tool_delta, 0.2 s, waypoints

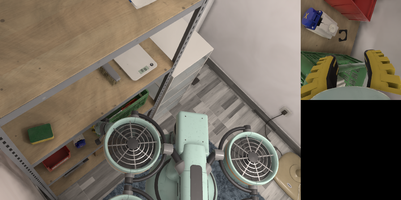R -50 1514 558, -73 64 26, -64 -76 8, 45. Camera 1739, 17 88 44, 98 -19 0

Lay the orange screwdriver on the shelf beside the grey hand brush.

R440498508502494521499
